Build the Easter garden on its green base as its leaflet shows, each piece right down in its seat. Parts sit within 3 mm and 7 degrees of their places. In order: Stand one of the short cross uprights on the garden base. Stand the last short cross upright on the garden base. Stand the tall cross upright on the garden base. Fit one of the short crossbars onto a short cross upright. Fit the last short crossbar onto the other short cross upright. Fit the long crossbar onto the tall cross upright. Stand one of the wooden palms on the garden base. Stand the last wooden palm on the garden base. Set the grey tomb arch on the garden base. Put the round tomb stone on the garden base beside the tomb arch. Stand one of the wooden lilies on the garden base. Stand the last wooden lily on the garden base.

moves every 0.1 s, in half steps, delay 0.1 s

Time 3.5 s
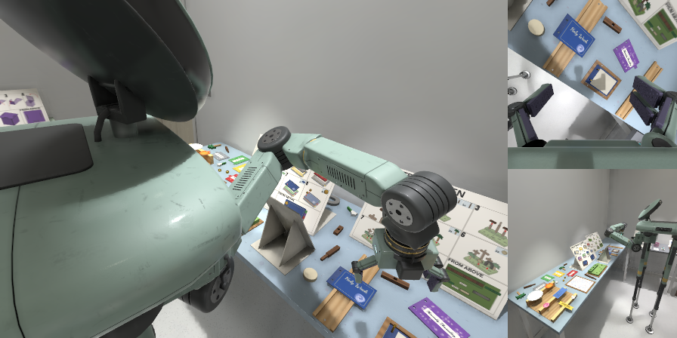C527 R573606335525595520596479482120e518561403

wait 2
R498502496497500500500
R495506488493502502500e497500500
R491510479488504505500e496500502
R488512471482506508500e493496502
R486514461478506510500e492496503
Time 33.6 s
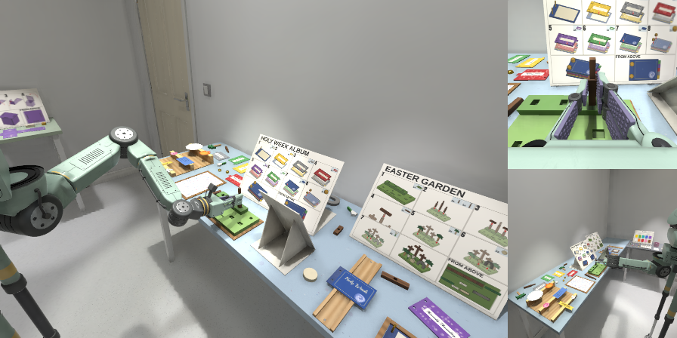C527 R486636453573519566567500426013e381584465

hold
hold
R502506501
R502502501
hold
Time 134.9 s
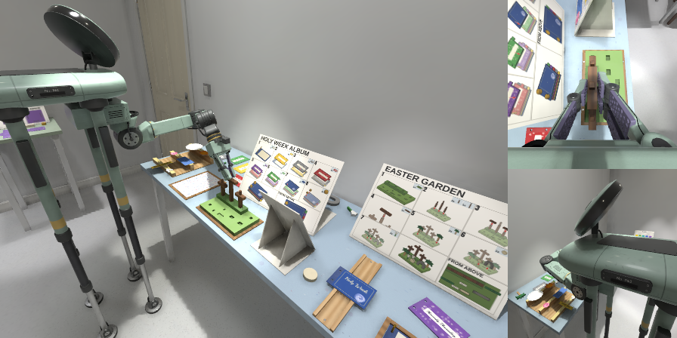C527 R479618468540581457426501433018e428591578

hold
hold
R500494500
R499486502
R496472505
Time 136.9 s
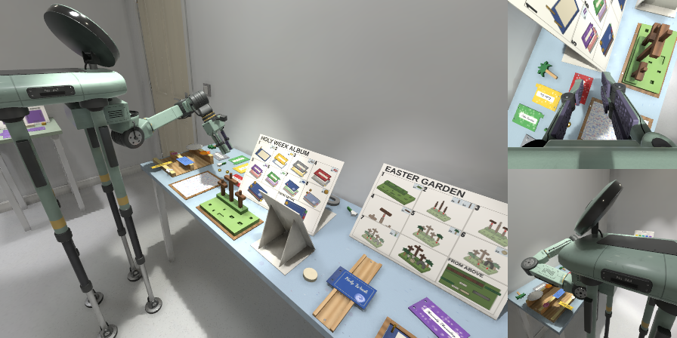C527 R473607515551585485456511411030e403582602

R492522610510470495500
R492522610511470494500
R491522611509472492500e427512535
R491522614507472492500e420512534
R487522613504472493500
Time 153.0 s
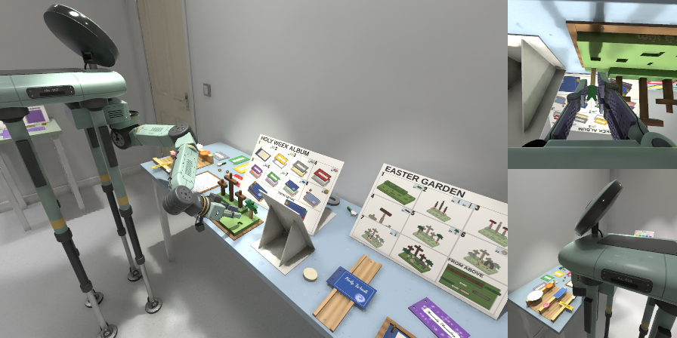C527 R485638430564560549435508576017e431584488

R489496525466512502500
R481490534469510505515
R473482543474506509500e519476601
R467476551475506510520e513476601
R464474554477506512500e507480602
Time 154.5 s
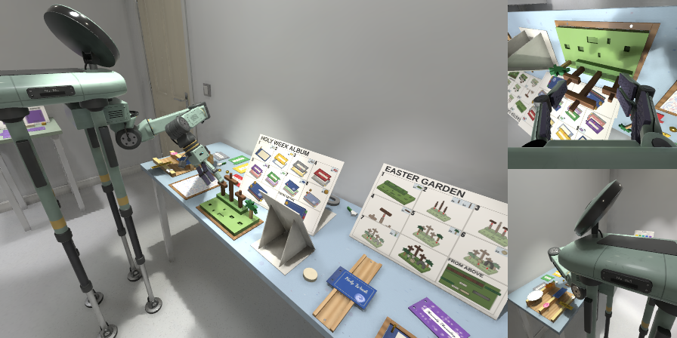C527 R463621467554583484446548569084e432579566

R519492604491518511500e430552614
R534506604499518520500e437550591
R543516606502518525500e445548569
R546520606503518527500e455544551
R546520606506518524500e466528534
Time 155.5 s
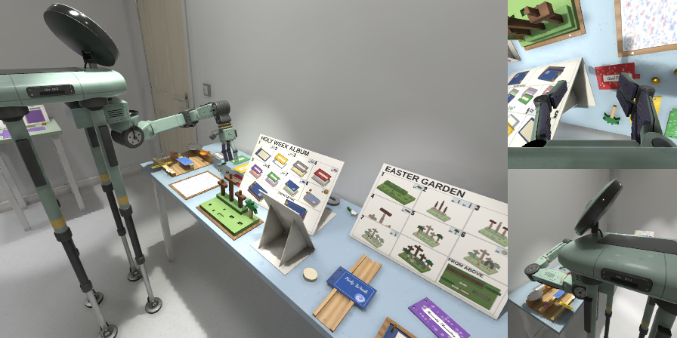C527 R479624520521594474453533582084e409595600

R571518580518504510500
R584526562519504511500
R598528555518504513500
R601530548518504510500e563480430
R600530547518504510500e565480419
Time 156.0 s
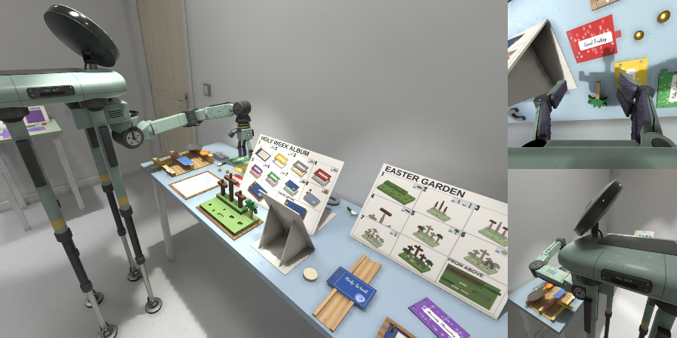C527 R498629540509599487455516588084e417593592

R597530544518504510500e566486406
R584536538515502507500e557498409
R559544527513502503500e541508432
R534544516e524514463
R516536506504500498500
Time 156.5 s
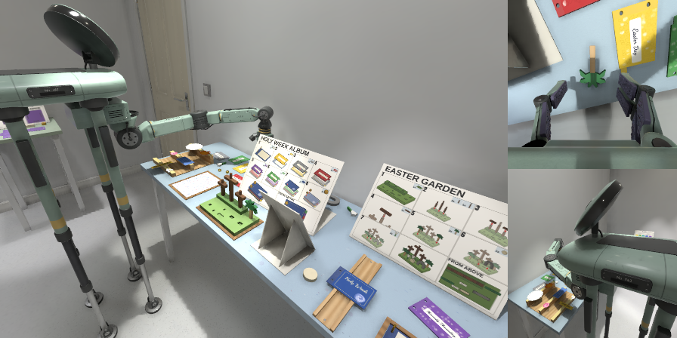C527 R520640551499600499457500590084e433592569

R507522501
R501510498
hold
hold
hold
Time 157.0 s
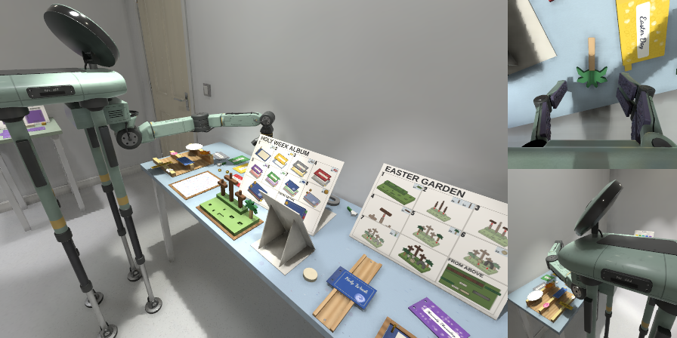C527 R521644551499600500457500590084e433593569

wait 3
R503516500500500500493
R504530501
R504540501
R503536503501498498500
R502532501
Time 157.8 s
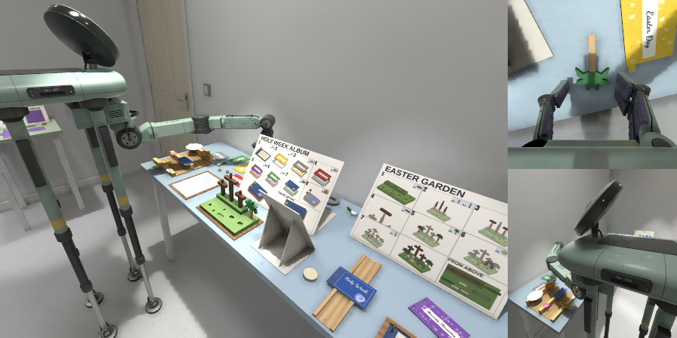C527 R521649552500600500457500590077e433597569

R500528500
R500520500
R500512500
hold
R500502500
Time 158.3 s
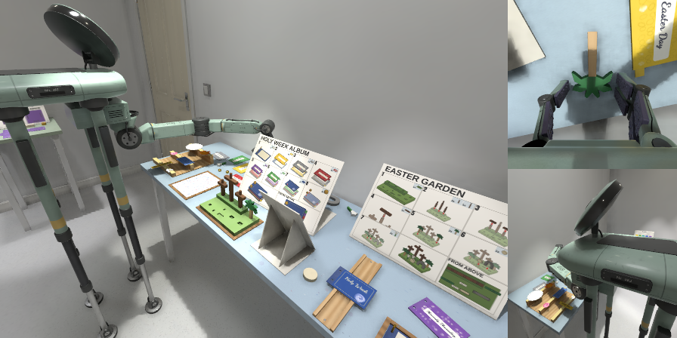C527 R522655552500600501456500590077e433599570

R500500500500500500460
R500500500500500500460
R500500500500500500460
R500500500500500500460
R500502500500500500490
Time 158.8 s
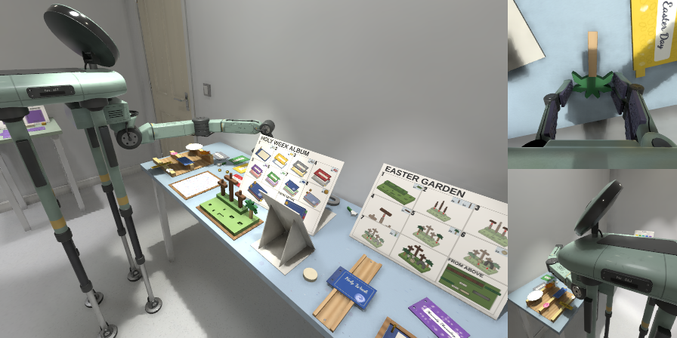C527 R522655552500600500456500590065e433599570

R500502500500500500490
R500502500500500500490
hold
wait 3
R500488500
R500472500
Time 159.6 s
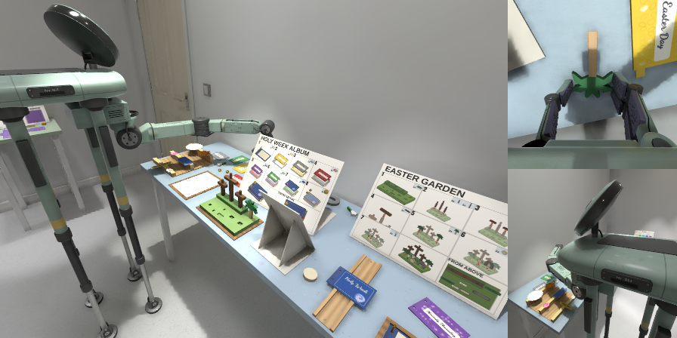C527 R522655552500600500456500590064e433599570

R500446500e501466496
R499430502
R492420512503498497500
R485422524505496491500
R469428548507494482500
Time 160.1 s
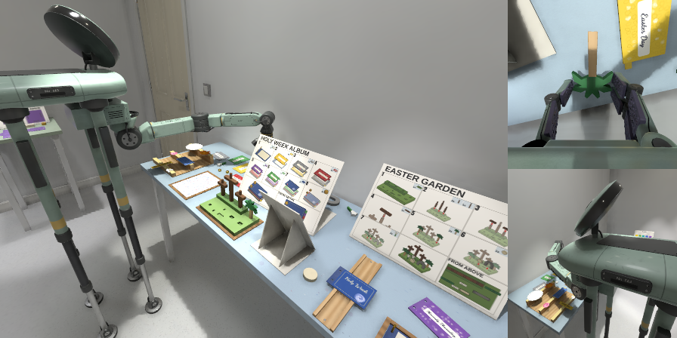C527 R521639553502600502455499589064e431590572

R455438564511492475500e427468603
R445442579512488471500e407470613
R441444584512488468500e398476605
R442446585512488468500e399480589
R442446585512488468500e391482580
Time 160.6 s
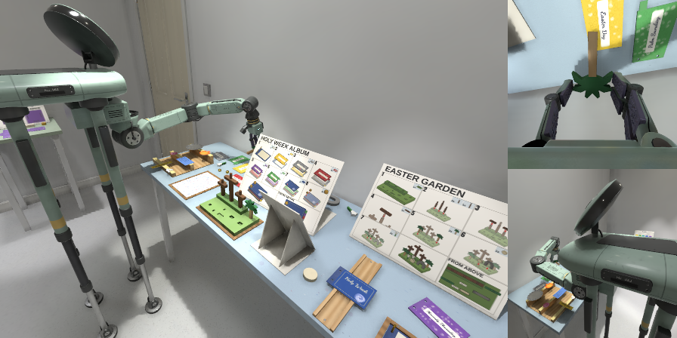C527 R510625569523597512449502586064e413584594

R442444582512488468500e394484567
R442444582510488467500e389492560
R443446581510488467500e392500552
R446448578509490468500e397508543
R460460558507494477500e424506527
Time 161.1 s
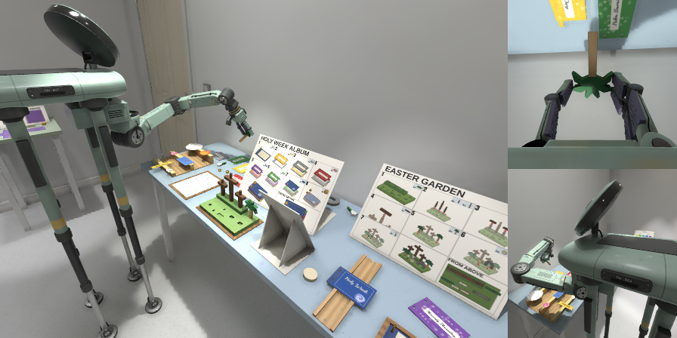C527 R495610590549583525441510580064e385581611

R474474539504496483500e447502515
R489488519e472502508
hold
R499500502
hold
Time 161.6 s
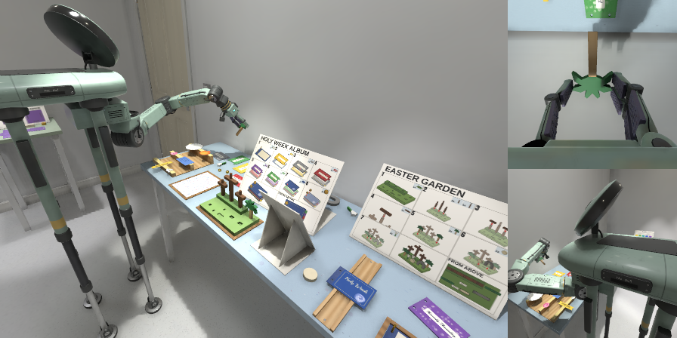C527 R488604599559575530441515579064e373583616

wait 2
B499499500
B495496500
B488492500
B481487500
B475483500
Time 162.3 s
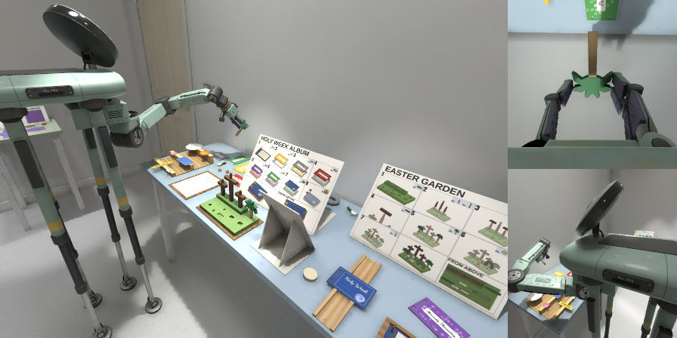C527 R488605597559575530440515579064e372583613

B469479500
B463475500
B458471500
B454468500
B450466500
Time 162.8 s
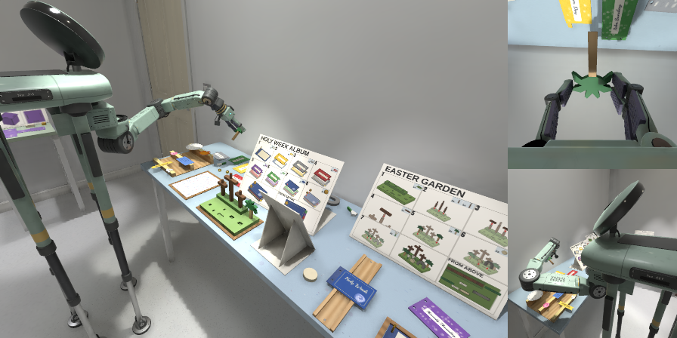C527 R483604577559575530440515579064e368583594

B446463500
B443461500
B440458500
B438457500
B438457501
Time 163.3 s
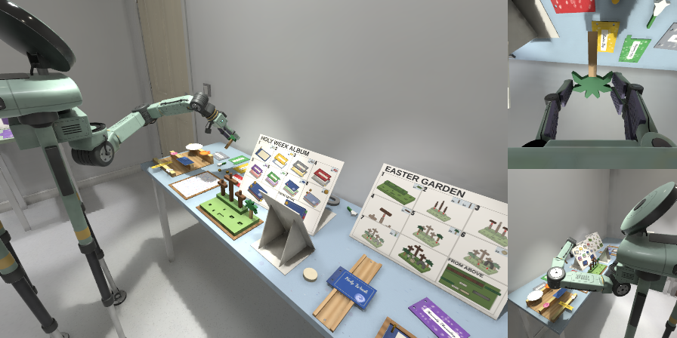C527 R475604540559575530440515579064e359583553

B438458501
B437457500
B439459500
B440458500
B443461500
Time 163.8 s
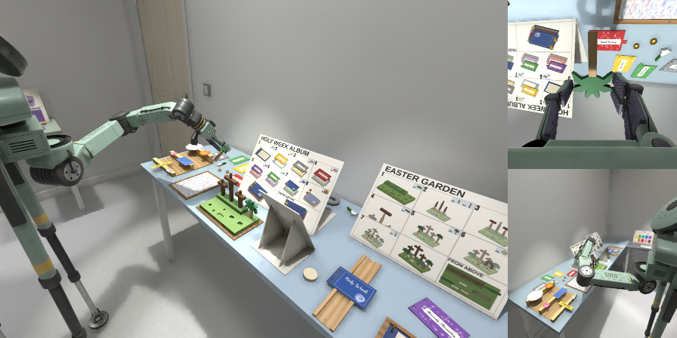C527 R466604502559575530440515579064e350583515

B445462500
B448464500
B453468500
B457471500
B463474500
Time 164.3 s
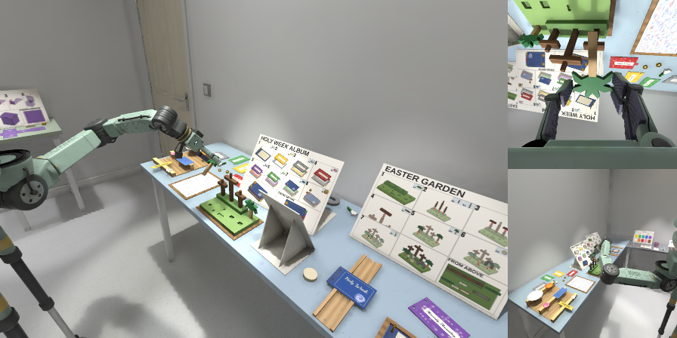C527 R460604473559575530440515579064e344583490

B469478500
B474482500
B480487500
B486491500
B493495500
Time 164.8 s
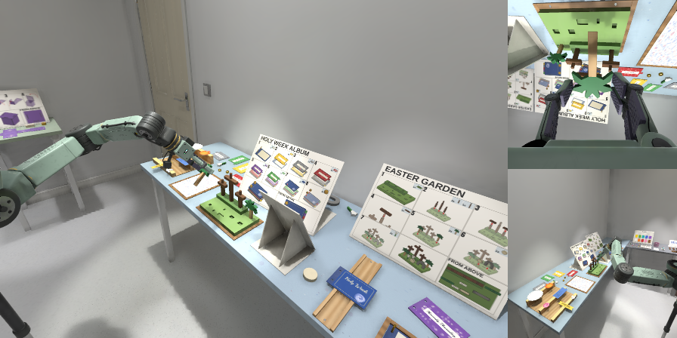C527 R456604455559575530440515579064e340583471

hold
hold
hold
hold
hold
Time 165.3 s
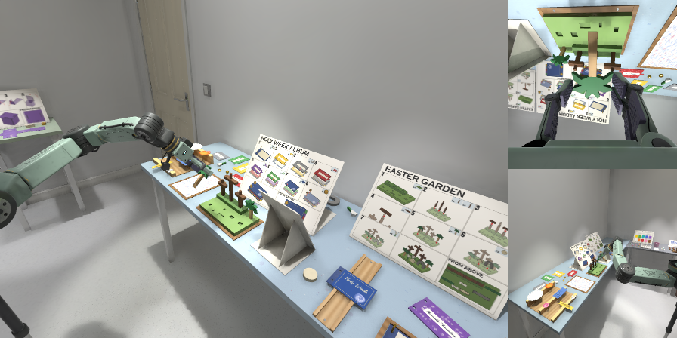C527 R456604453559575530440515579064e340583469

hold
R499506502505498497500
R496510505511498491500
R495518509519496484500
R494526510524494478500
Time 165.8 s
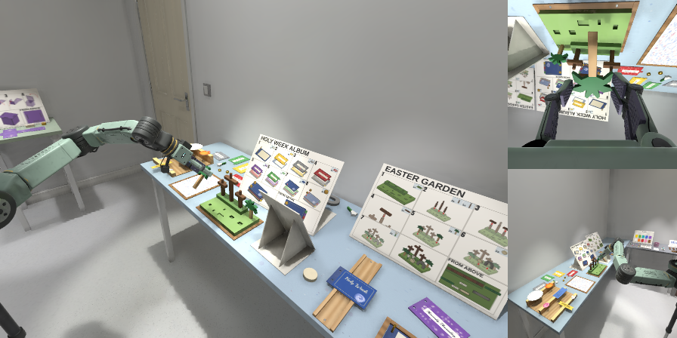C527 R455606454562570536440513579064e338584470

R492530509529492475500
R491528511531492474500e478520507
R492528509531494474500e485522505
R491530511531494474500e486532507
R491530511529494472500e493542505
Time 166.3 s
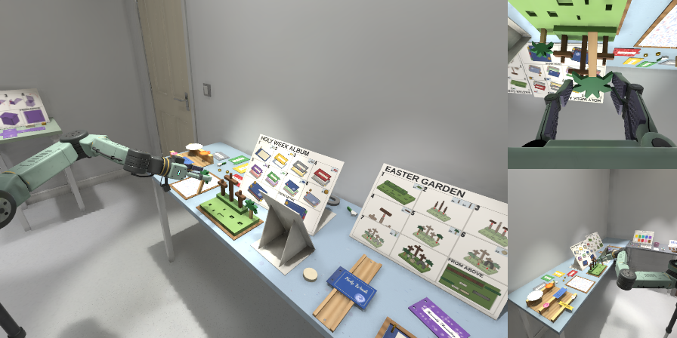C527 R453613456571545554437506578064e333589471

R491528511529494472500e497542503
R491528511531494474500e506544500
R494530510531494474500e507546501
R498532511527494475500
R501536514521496479500
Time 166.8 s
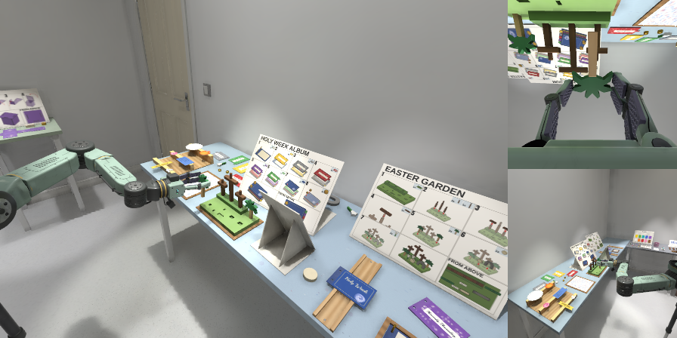C527 R451622459575509566434501575064e333602472

R510544516515498486500e511538496
R517550520e512530495
R520544517e512524495
R514532512e508516497
R506516505
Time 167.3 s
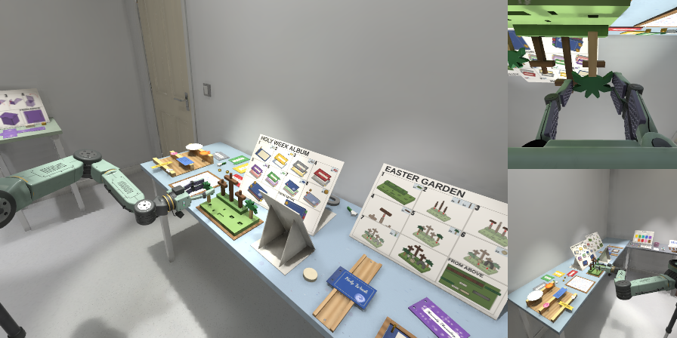C527 R455632464574500567433500574064e336610471

R500504503500500500500
hold
hold
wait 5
R502500501
hold
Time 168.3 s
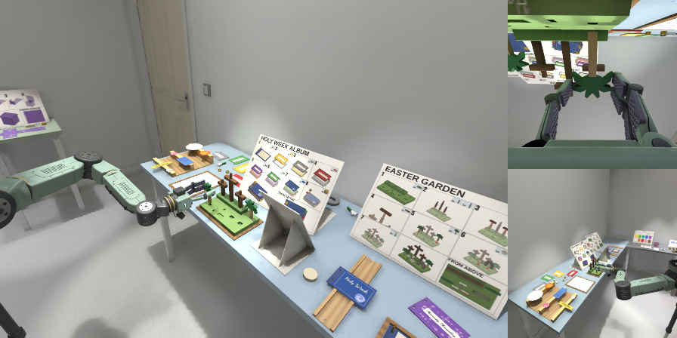C527 R455633464574500567433500574064e336610471

hold
hold
R500504500500498500500
R500510500498498499500
R500510500
R500508500
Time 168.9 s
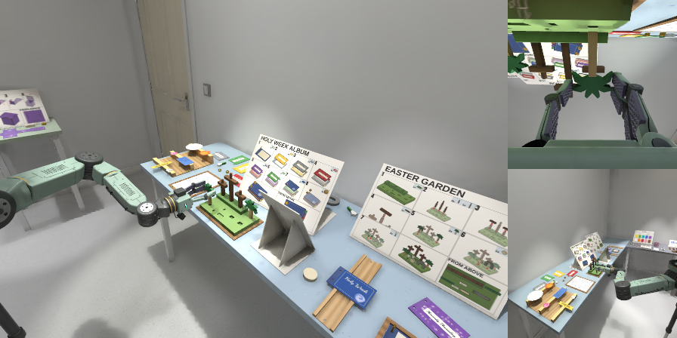C527 R455634464574500568432501574064e337611471

R500506500
R500506500
R500506500
R500506500
R500506500
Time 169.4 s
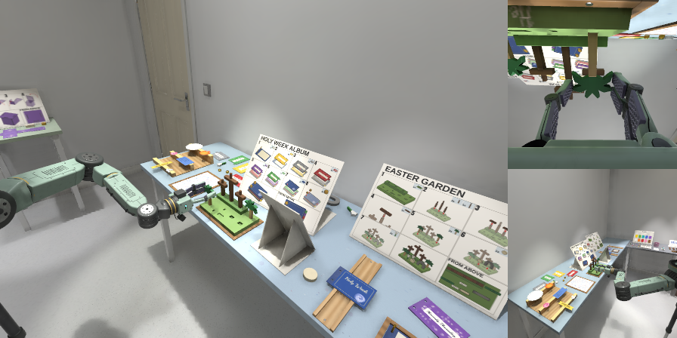C527 R455635464574500568432501574064e337612471

hold
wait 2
R500502500
R500506500
R500510500
R500510500e504502498
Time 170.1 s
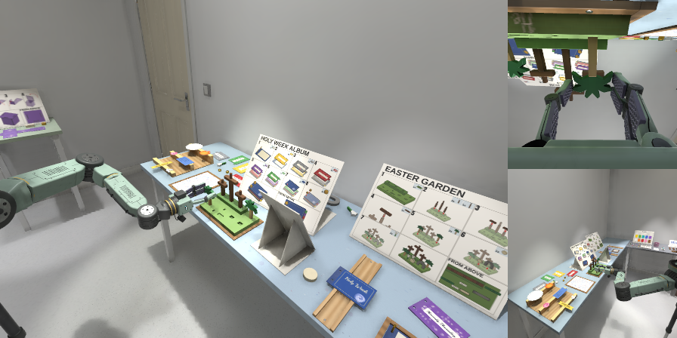C527 R455637464574500568432501574064e337613471

R500508500e503498500
R500506500
hold
hold
R500502500500500500510
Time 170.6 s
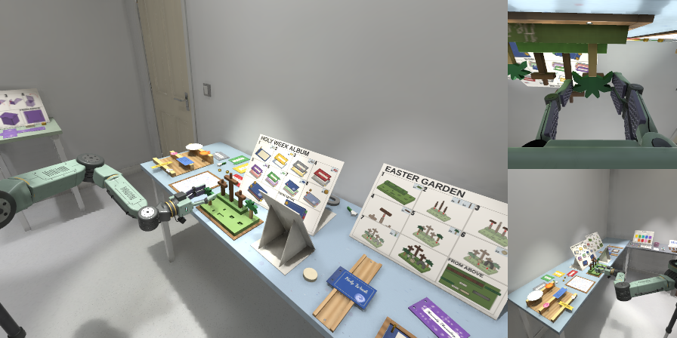C527 R455638464574499568432501574064e337613470

hold
hold
hold
hold
R495498496
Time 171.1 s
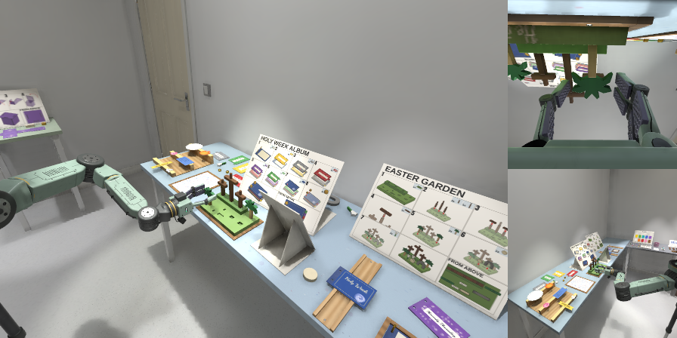C527 R455638464574499568432501574074e337614470

R489494491
R479486482
R470478474e489488504
R463464473499498502500e485482505
R459452480496498502500e475474507
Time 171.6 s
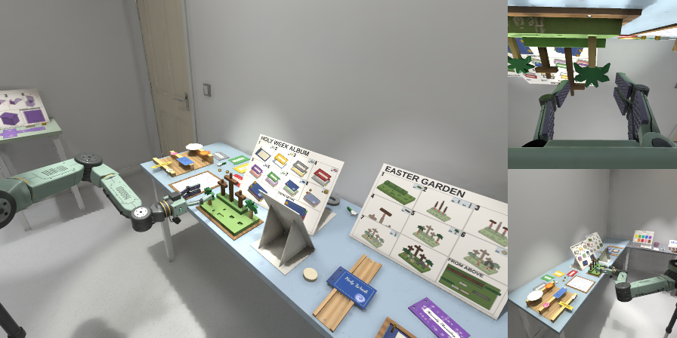C527 R450635460574500568432501574074e335613471

R455446509489496504500e455468509
R459448541483494504500e438464510
R460450571476492506500e421460508
R461456585474492509500e418460503
R457454592471488509500e422456498
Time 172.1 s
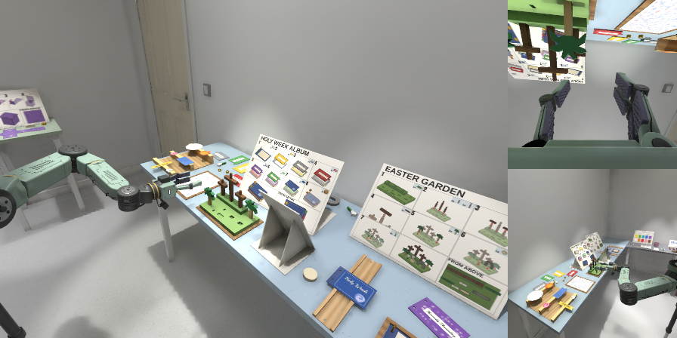C527 R439622468570513570429508570074e323605473

R452454586472488508504e425456495
R441452574472488508500e427452490
R429450563471488509507e422454486
R422450554469486508500e426456481
R417446553469484508505e432456478
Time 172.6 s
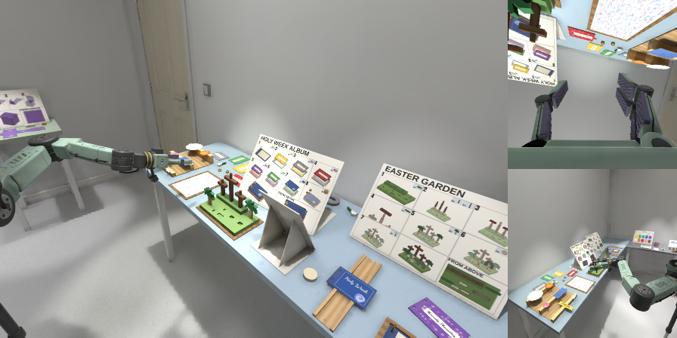C527 R424610488561536571421519558082e303593471

R417450550471484509500e439458476
R416450551471482509500e449462477
R416452551474480509500e456466478
R416450551475480507500e463470479
R414452553476478506500e466470478
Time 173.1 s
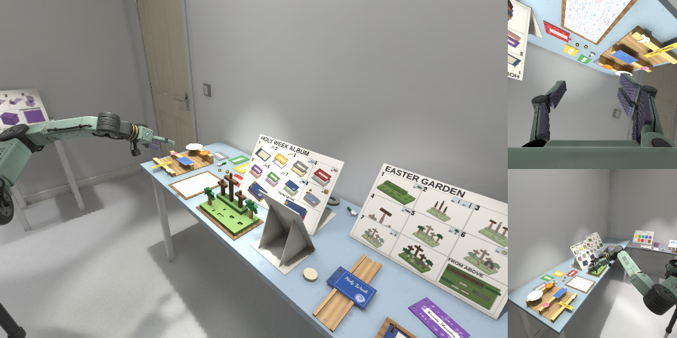C527 R402597501547557568412526539087e287583465

R412452553479476506500e470472479
R413454552480476504500e475474481
R414454553482476506500e480474483
R419456551485476505500e488470484
R424458545485476505500e492468485
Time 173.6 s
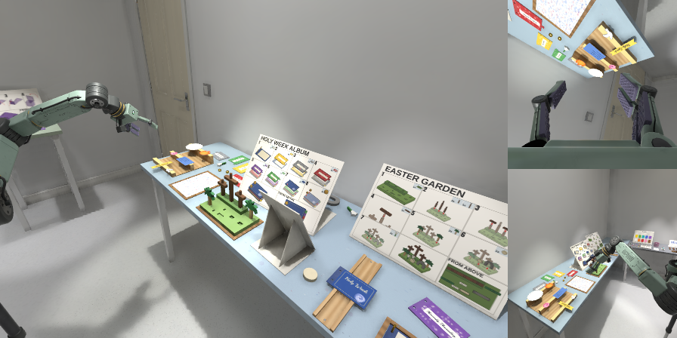C527 R378583515529572563405527513087e279575459

R441468534489482504500
R462478523493488502500
R482492511
hold
R499500502502498501500
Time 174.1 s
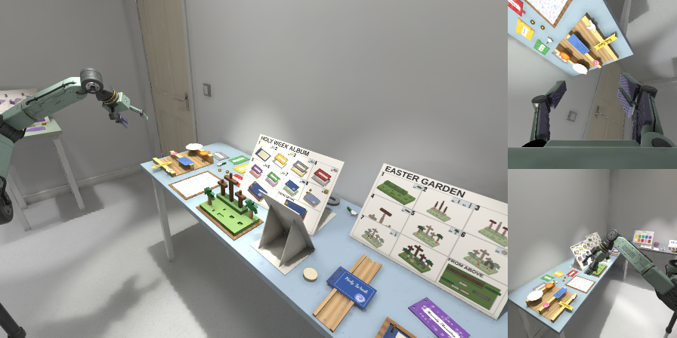C527 R369578521522576561404526503087e278572458

hold
hold
hold
B501499500
B502497500
B503495500
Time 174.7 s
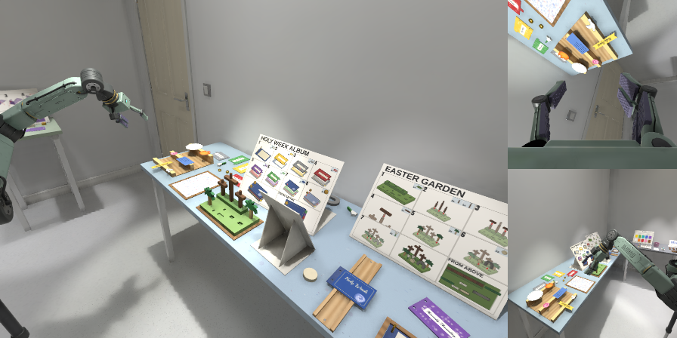C527 R369578521521576562403526502087e278571458

B504493500
B504491500
B506489500
B507487500
B508485500
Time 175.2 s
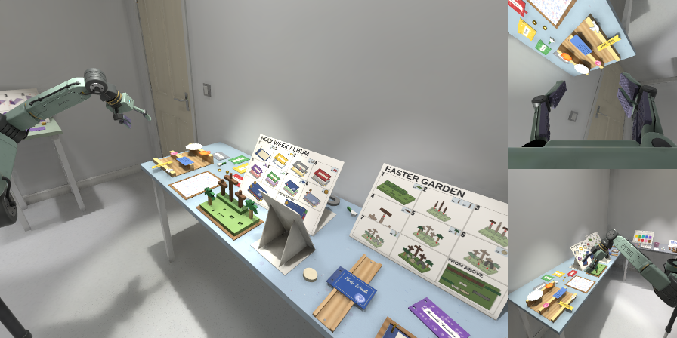C527 R374578519522576562403526502087e282571456

B509483500
B510481500
B511478500
B512476500
B513475500
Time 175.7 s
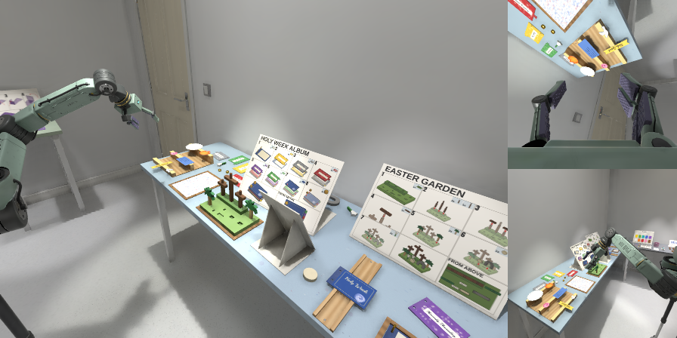C527 R384578515522576561403526502087e292571453

B514473500
B515471500
B516470500
B517468500
B518466500
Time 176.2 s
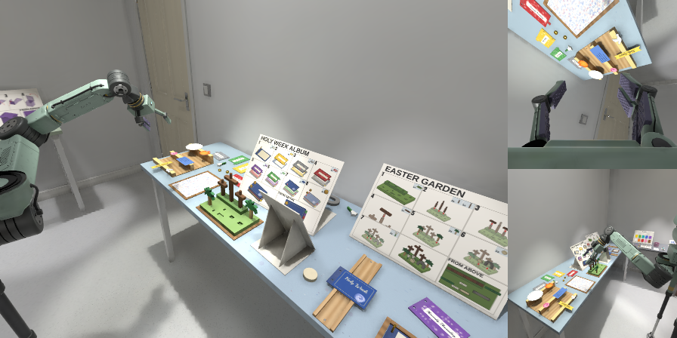C527 R401578509522576562403526502087e311571447

B518464500
B519464500
B520463500
B521460500
B521459500
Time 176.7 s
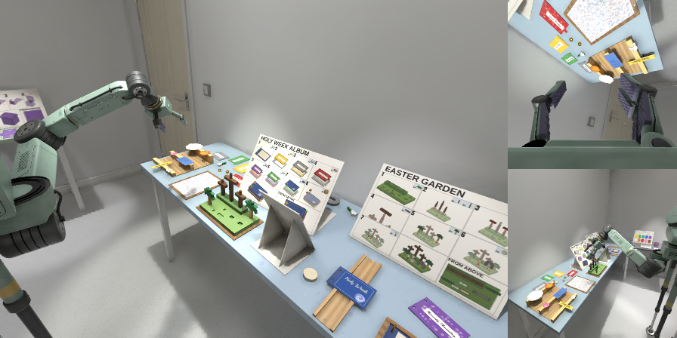C527 R421578502522576561403526502087e331571439

B521458500
B522457500
B523456500
B524455499
B524454499
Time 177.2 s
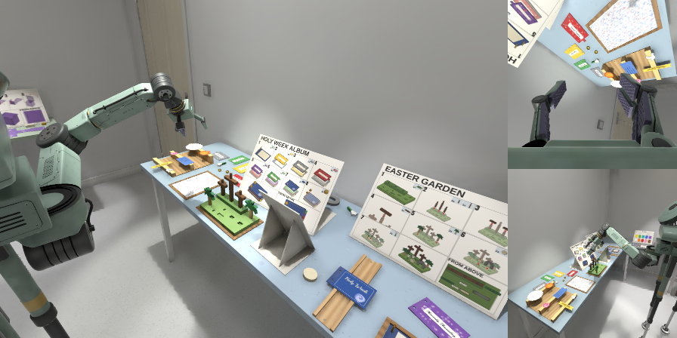C527 R445578494522576562403526502087e355571431

R500500500 B524454500
B525453500
B525452500
B525452500
B526451500
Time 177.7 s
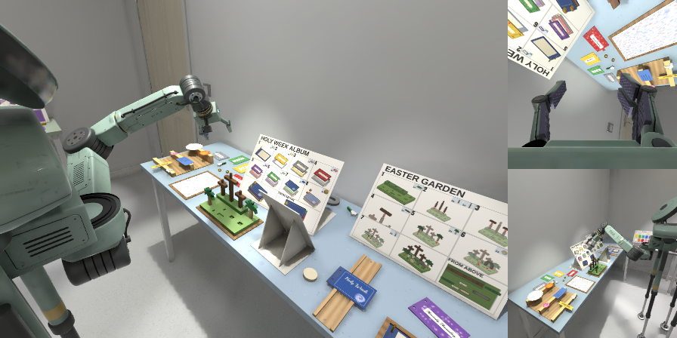C527 R471578485522576561403526502087e381571422

B525451500
B525451500
B525451500
B526451500
B526451500
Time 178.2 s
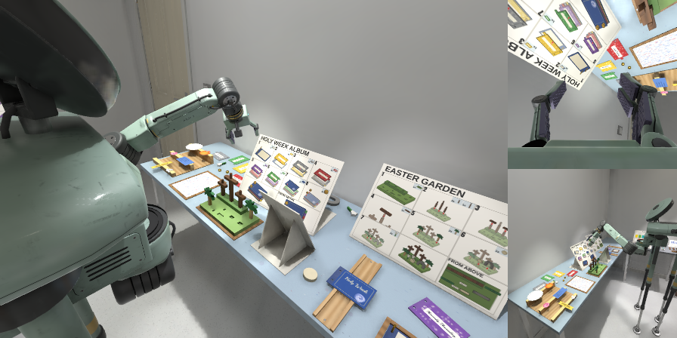C527 R496578476522576562403526502087e402571414

B526450500
B526450500
B526451500
B525452500
B524453500
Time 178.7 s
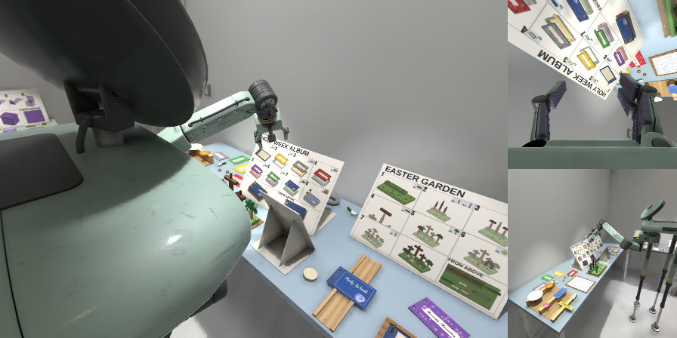C527 R523578466522576562403526502087e429571405

B525452500
B525453500
B524453500
B523455500
B523455500
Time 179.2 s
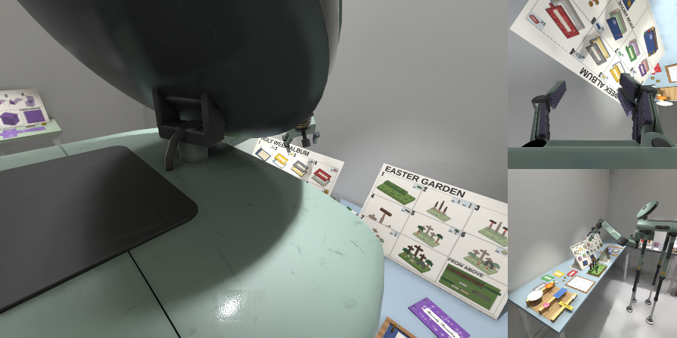C527 R548578457522576561403526502087e455571396

B523458500
B522458500
B521459499
B521459499
B520461500
